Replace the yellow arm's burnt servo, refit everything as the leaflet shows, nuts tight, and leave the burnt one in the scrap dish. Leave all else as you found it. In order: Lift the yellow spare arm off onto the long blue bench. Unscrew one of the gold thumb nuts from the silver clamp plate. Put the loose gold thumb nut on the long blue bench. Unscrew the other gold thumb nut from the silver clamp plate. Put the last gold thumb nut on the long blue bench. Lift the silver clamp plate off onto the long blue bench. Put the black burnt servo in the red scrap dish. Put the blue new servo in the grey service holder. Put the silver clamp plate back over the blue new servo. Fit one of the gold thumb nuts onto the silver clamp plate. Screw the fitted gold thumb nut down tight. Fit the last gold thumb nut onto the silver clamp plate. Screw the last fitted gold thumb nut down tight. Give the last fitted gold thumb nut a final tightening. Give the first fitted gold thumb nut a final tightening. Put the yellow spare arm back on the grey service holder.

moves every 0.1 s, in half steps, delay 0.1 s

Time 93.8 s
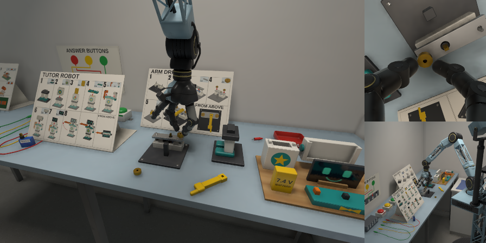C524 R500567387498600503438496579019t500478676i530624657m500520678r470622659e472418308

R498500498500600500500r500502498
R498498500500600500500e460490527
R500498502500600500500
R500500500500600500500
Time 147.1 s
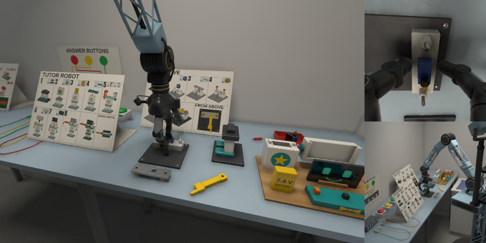C524 R485578391504600504525495597037t500469676i530618662m500529678r470622660e452417325

hold
Rr500503497
R500496500i500501499r500505496
R500480500r500503497
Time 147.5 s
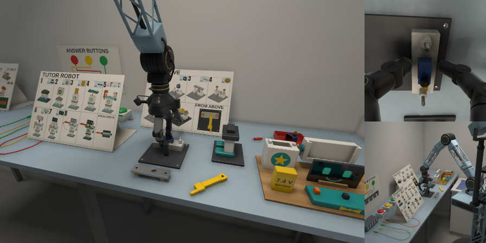C524 R485578391504600504525495597037t500469676i530624657m500529678r470620661e452417325

R500458500r500505496
R500432498500498500500r500505496
R499418494500488500500
R496434481500458502500r500502498
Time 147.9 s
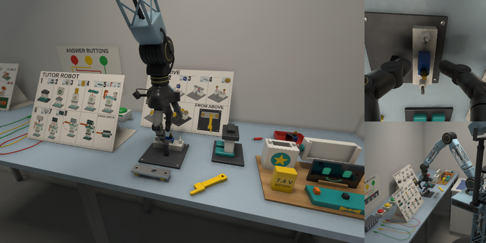C524 R485570391504600504525495597037t500469676i530624657m500529678r470623659e449412321

R494460469500430502500
R495482461500414502500
R491494458500410502500
R491500460498408502500
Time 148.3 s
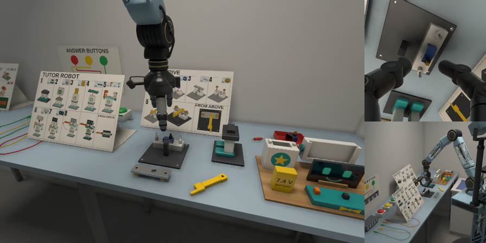C524 R484560387502600506489494599038t500469676i530624657m500529678r470625657e452406308

R491502460498408502500e545502453
R491500460500408502500e545504452
R491500458500408502500e541504453
R491500460498406500500e538506457
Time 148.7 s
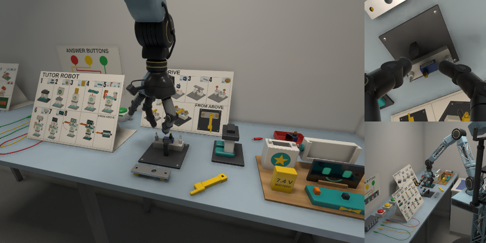C524 R481559377497600505422495563038t500469676i530624657m500529678r470625657e460406298

R491502460498406500500e538508459
R491500458498404502500e536508458
R492500457498402502500
R489500458498402500500
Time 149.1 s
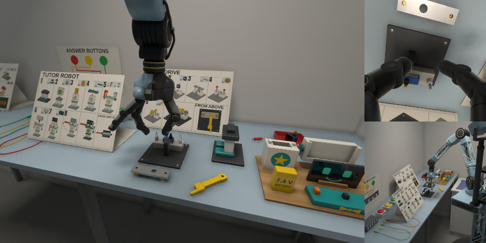C524 R479559368495600501400495497038t500469676i530624657m500529678r470625657e468407288

R489502458498400500500
R489502458498400500500
R489508458498400500500
R489520460498408500500
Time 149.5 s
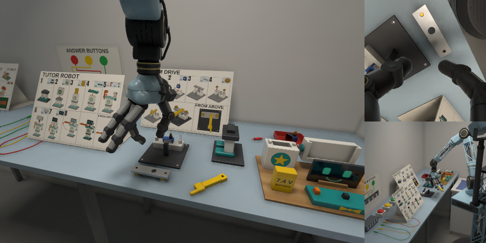C524 R478559360496600497423495437038t500469676i530624657m500529678r470625657e474408280

R492548471500434500500
R496568483500462500500
R497562494500484500500
R498544498
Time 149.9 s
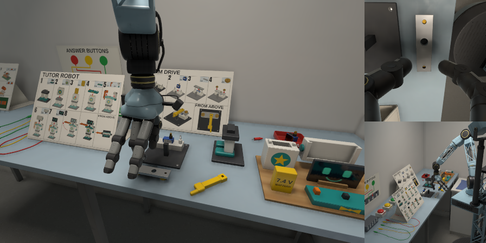C524 R476569353499600495473495404038t500469676i530624657m500529678r470625657e481414278

R498520498
R500506500
hold
hold
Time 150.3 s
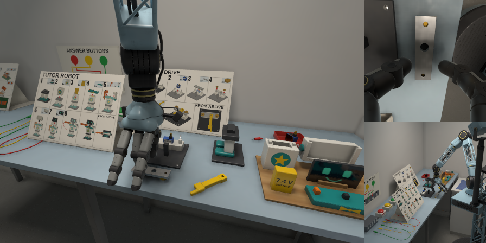C524 R475574352499600495474495403038t500469676i530624657m500529678r470625657e484417282

R502514500t500498500m500502500
R500528500
R500536502
R500532502
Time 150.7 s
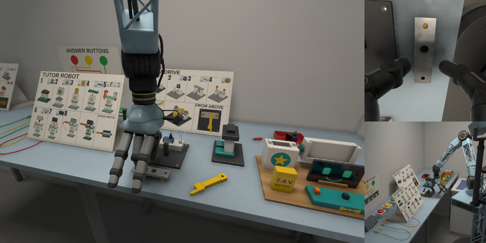C524 R476577352499600495474495404040t500467676i530624657m500531678r470625657e485418283

R500528500
R500522498
R500512498
R500504500
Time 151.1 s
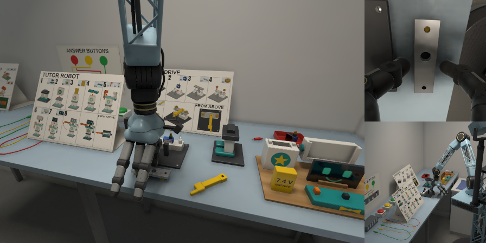C524 R476584352499600495474495404041t500467676i530624657m500531678r470625657e487422287

hold
hold
Rt500501500m500498500
R500498500498498500500t500505500m500495500
Rt500508500
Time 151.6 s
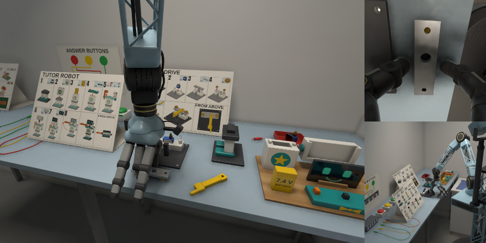C524 R476584352499600495474495404041t500467676i530624657m500531678r470625657e487422288

R500500502500500500500t500505500m500495500
Rt500505500m500495500
Rt500504500m500495500
Rt500507498i500498502m500488496r500497502
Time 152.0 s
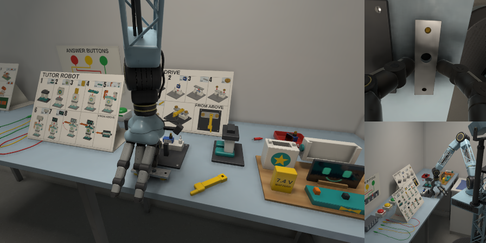C524 R476584353499600495475495403030t500473676i530624657m500526678r470625657e487422288

Rt500515494i500494505m500476490r500493506
R500492500t500521491i500493506m500467484r500493506
R498482500t500521491i500492506m500468485r500492506
R498468500t500522491i500492506m500467485r500492506
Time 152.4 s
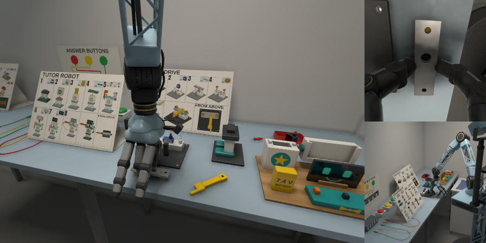C524 R476583353499600495475495403025t500475675i530618662m500524677r470618663e487422288

R500460500i500492506r500492506
R502462498i500492505r500492505
R500470500i500492505r500492505
R500484500i500492505r500492505
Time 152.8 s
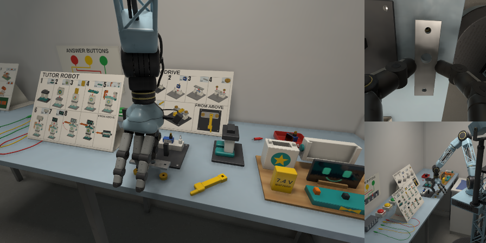C524 R476575352499600495475495403025t500475675i530608669m500524677r470608670e484418283

Ri500492505r500492505
Ri500492504r500494503
hold
R500496500i500496502
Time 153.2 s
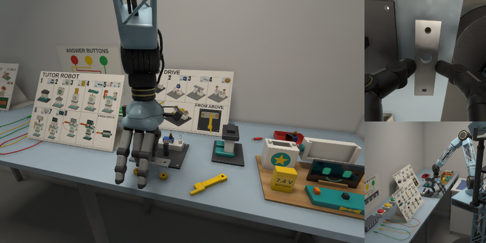C524 R476574353499600495475495403025t500475675i530599675m500524677r470599675e483417282

R500478500i500497501r500497501e498494484
R502460502
R507444521
R512438546500500502500
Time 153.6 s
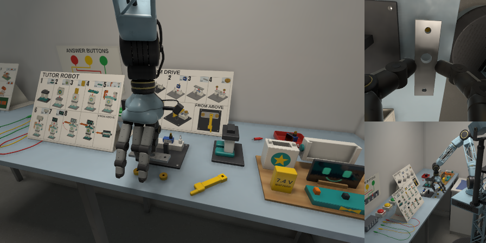C524 R476568353499600495475495403025t500475675i530595676m500524677r470596676e482415279

R520450573
R526472590502500502500
R529490601
R529498603
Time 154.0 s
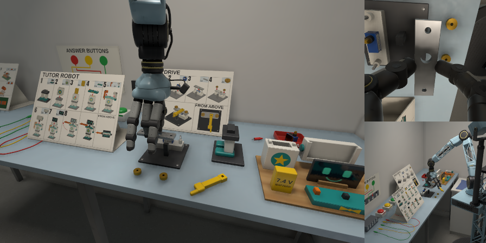C524 R480560367498600495475495403025t500475675i530595676m500524677r470596676e483416281

R527506598502500500500
R526516590
R518532559502502500500
R506544527
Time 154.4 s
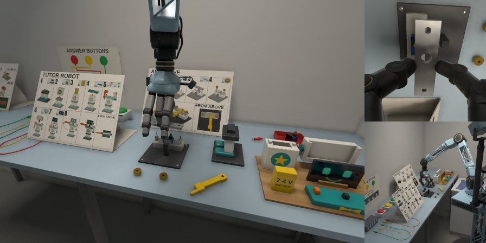C524 R486561387497600495475495403025t500475675i530595676m500524677r470596676e489427295

R501544506
R500534500
R500518498
hold
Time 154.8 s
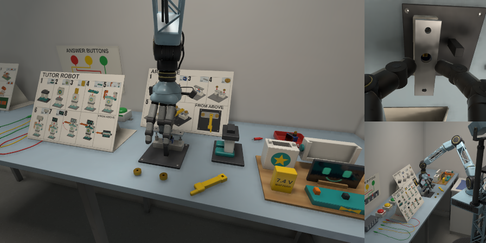C524 R487570391497600496474495404025t500475675i530595676m500524677r470596676e492433300

hold
hold
hold
R498504500
R498508502500498500500
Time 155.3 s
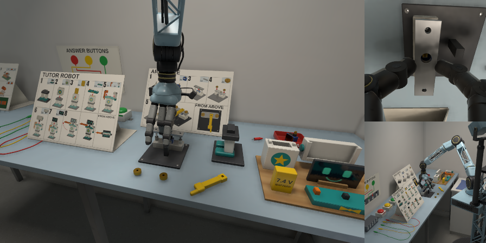C524 R487570391497600496474496404025t500475675i530595676m500524677r470596676e492433300

R498510502
R500506500
R500506500
R500508500
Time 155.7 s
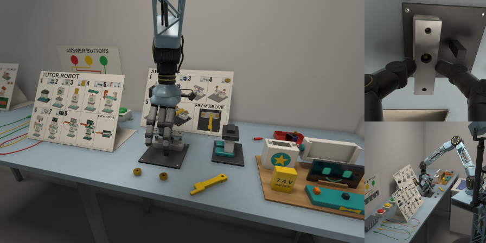C524 R487572391497600496475496403025t500475675i530595676m500524677r470596676e492434301

R500508500
R498504500
R498502500
hold
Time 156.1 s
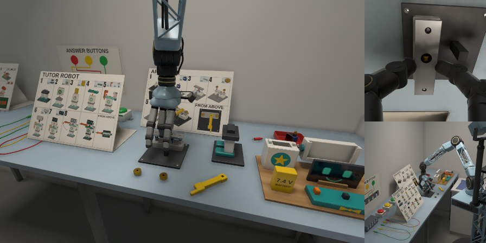C524 R487574391497600496475495403025t500475675i530595676m500524677r470596676e493435302

hold
R500506500
R500512500
R500512500
R500510500
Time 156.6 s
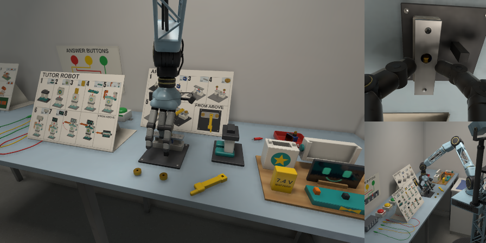C524 R487575391497600496475495403025t500475675i530595676m500524677r470596676e493435302

R498508500
R500506500
R500506500
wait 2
Rt500511496m500482494
Rt500499500m500499500
Rm500500501
Rm500501500
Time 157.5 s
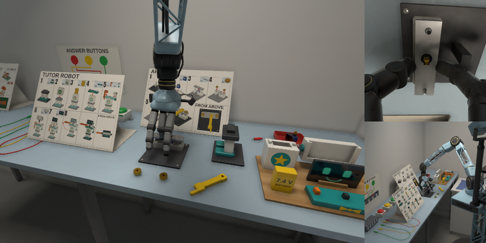C524 R487576391497600496475496403027t500475675i530595676m500525677r470596676e493436303

Rt500499500
Rm500500499
Rt500496500m500503499
Rt500496500
Ri500502499r500502499
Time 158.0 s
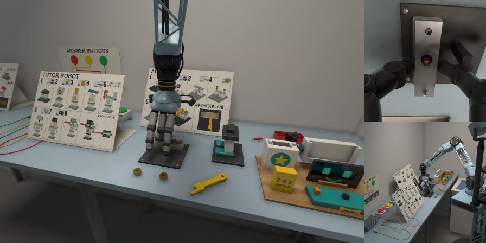C524 R487577391497600496475495403031t500473675i530595676m500527678r470596676e493436303

Rt500498500i500515492m500501500r500515492
Rt500498501i500520489m500501501r500517491
Ri500519488r500516490
Ri500515489r500514490
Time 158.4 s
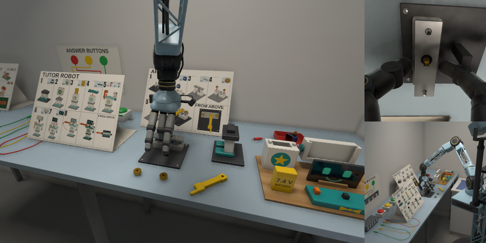C524 R487577391497600496475495403037t500469675i530603672m500529677r470604672e493436303

Ri500510492r500512491
R500492500i500507495r500508493
R500474500
R498450498i500502499r500504497
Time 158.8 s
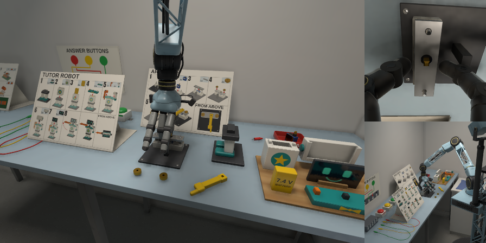C524 R487576391497600496475495403039t500468676i530623658m500530678r470622660e493436303

R499428496
R501428476r500503497
R499446443502500500500i500501499e484452435
R501470413502500498500e486452421
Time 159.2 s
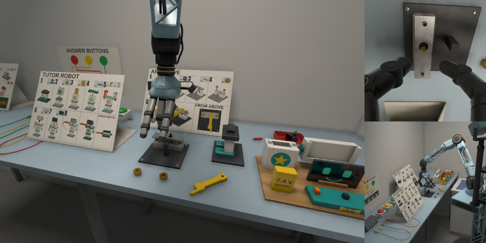C524 R486563389497600497475496403039t500468676i530623658m500530678r470624657e490428297

R501486401
R499498399500500500500
R501504399500500498500
R501512401
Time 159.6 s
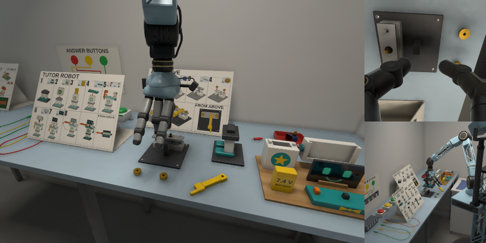C524 R486559370499600498475498403039t500468676i530623659m500530678r470624657e486418280

R500526407500500500500
R499546429500500500500
R501564462
R499566490
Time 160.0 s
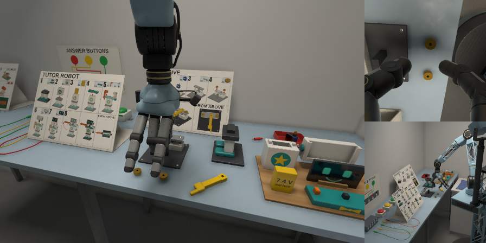C524 R487565351500600499475499403039t500468676i530623659m500530678r470624657e483413270

R500552500
R500530500
hold
hold
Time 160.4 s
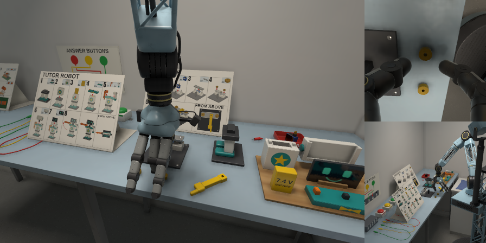C524 R486576349500600499475499403039t500468676i530623659m500530678r470624657e487418275

hold
hold
R500516498t500501500m500499500
R498530498t500505498i500501499m500493498r500498502
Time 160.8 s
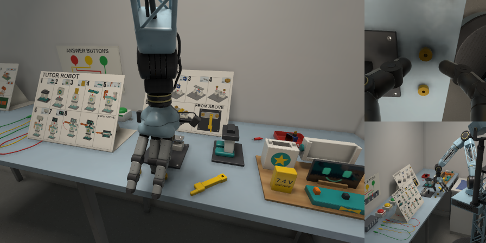C524 R487576349500600499475499403039t500468676i530623659m500530678r470624657e487419275

R500536498t500502500i500502498m500499500r500501500
R500532500t500504499i500501499m500496499r500499500
R500528500t500500501i500503497m500502501r500500499
R500524500m500501501r500501499
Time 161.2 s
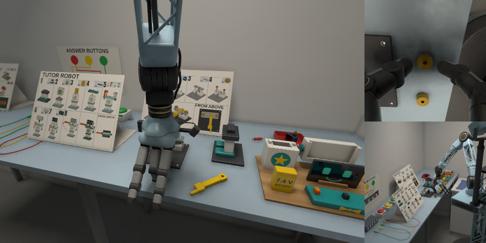C524 R486583349500600499475499403033t500471675i530622659m500527677r470624657e490422279

R500514500r500503497
Rt500499500r500503497
R498504498500500500500r500505496
Rr500505496
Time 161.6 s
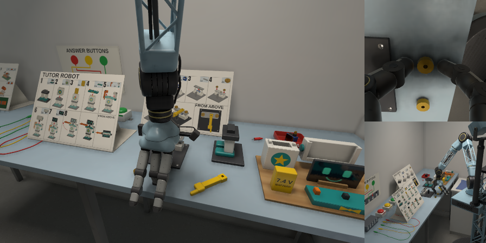C524 R487586349500600499475499403034t500471676i530622659m500528678r470620661e491424281

Rt500501500i500503497m500498500
R500502500t500505500m500495500
Rt500508500m500492500
Rt500506500i500503497m500495500
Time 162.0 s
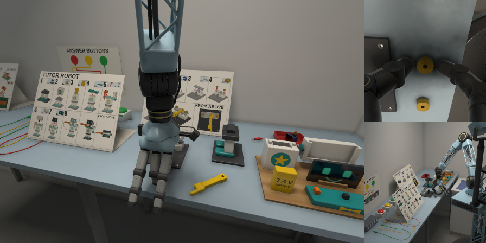C524 R486586349500600500475500403032t500471676i530622660m500526678r470624657e491423281

Rm500495500
Rt500505500m500496500
Rt500500501m500499500
Rt500504499i500503498m500494498r500498501
R500502498t500507497i500499501m500488495r500495505
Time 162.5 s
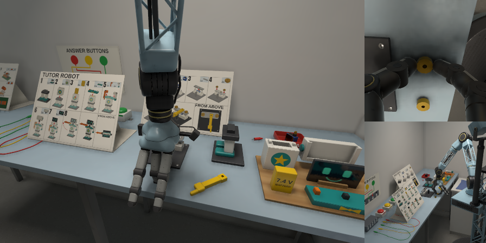C524 R487586349500600500475500403022t500476676i530621660m500521679r470625657e491423281

R500492498t500510496i500494505m500484493r500493506
R500478498t500510496i500492506m500485494r500492506
R498466500t500510497i500491507m500485495r500492506
R498462500i500492505r500492506
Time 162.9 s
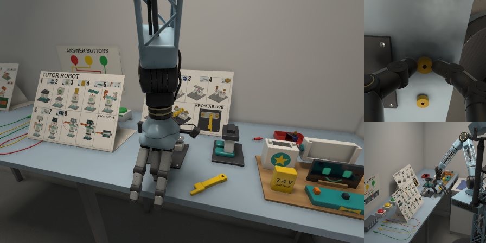C524 R487583349500600499475499403019t500477675i530615665m500519677r470616664e490422280

R500476500i500492505r500492505
Ri500493504r500492505
R500500500i500492505r500492505
Ri500492504r500492505
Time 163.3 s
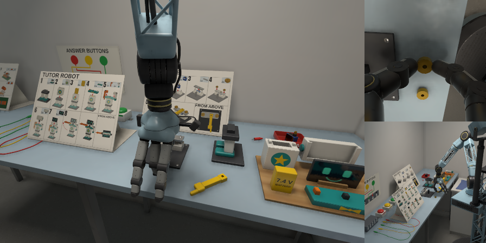C524 R487579349500600499475499403019t500477676i530607670m500519678r470607670e488419277

Rr500492504
hold
R500488500i500496502
R500468500i500496502r500497501
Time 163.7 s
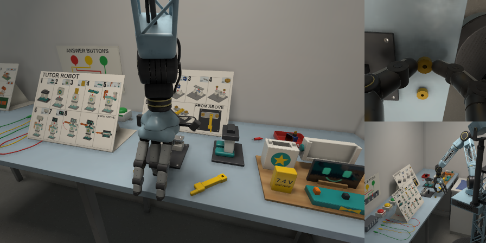C524 R486579349500600499475499403019t500477676i530599675m500519678r470597675e488419277

R501442506
R506422517
R513424540
R523444572502498500500
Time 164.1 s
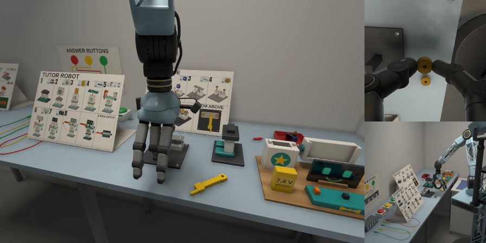C524 R487565351500600499475499403019t500477676i530595676m500519678r470595676e483414272

R531470597
R534488605502498500500
R534498605502496500500e538552560
R534504605502496498500e536554563
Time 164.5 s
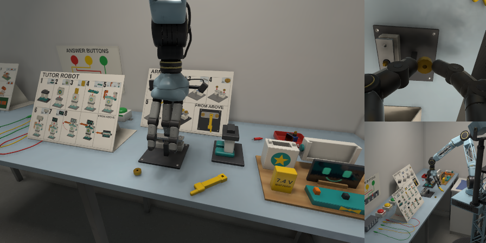C524 R494559371500600500476500403019t500477676i530595676m500519678r470595676e486418278

R527518586
R517534555
R509542525502500498500
R505538509
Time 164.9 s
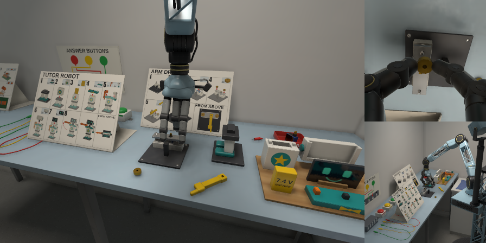C524 R499563386500600500478500403019t500477676i530595676m500519678r470595676e493429290

R500526500
R498512498
hold
hold
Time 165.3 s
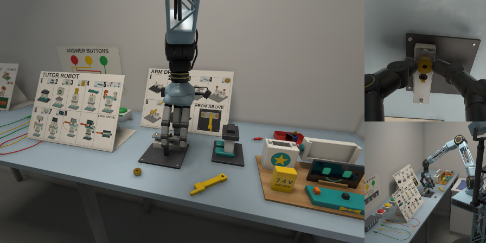C524 R499569387500600501478501402019t500477676i530595676m500519678r470595676e495432293

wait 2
R500500500502500498500
R500504500
R500506500
R500506500
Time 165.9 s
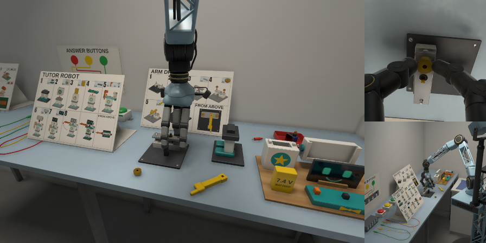C524 R499569387501600502478502403019t500477676i530595676m500519678r470595676e494432293

R500506500
R500506500
R500506500500506500500
R500504500500538500500
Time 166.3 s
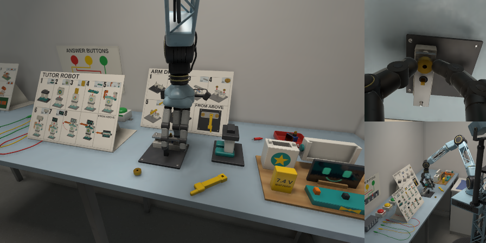C524 R499571387501600502478502403019t500477676i530595676m500519678r470595676e495432293

R498500500500572500500
R498500500500590500500
R500502500500594500500
R500500500500580500500
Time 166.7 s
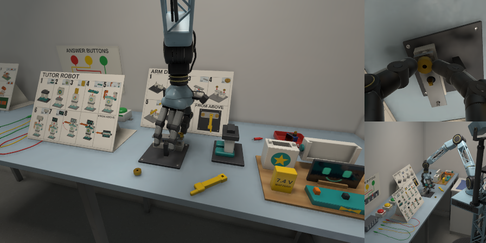C524 R499571387502600502438502422019t500477676i530595676m500519678r470595676e489428297

R500500500500544500500
hold
hold
R500500500500500500500t500509497m500487496
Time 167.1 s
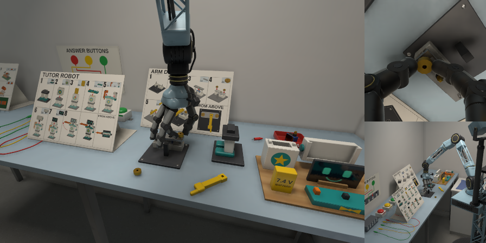C524 R499571387502600501414502450019t500477676i530595676m500519678r470595676e485425301

Rt500504499m500495498
Rt500499500m500501500
hold
Rt500499500
Rt500499500m500501500
Rt500498500m500502500
Rt500497500m500502500
hold
Rt500500499i500514492m500502500r500514493
R500500500t500501500i500519489r500520489
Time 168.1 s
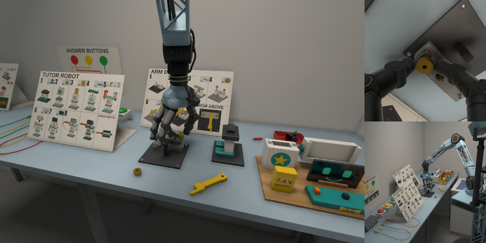C524 R499571387502600501414502450027t500473676i530595676m500523678r470595676e485425301

Ri500520488r500519488
Ri500516489r500515489
Ri500511492r500511491
R500498500i500506494
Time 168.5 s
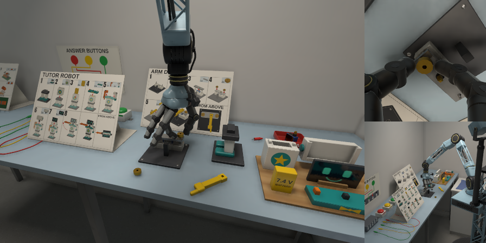C524 R499571387502600501414502450027t500473676i530615665m500524678r470615665e485425301

R502484500497500506500i500503497r500504497
R504466501494496511500i500504496
R504470501495466509500i500505496
R500488502497430504500
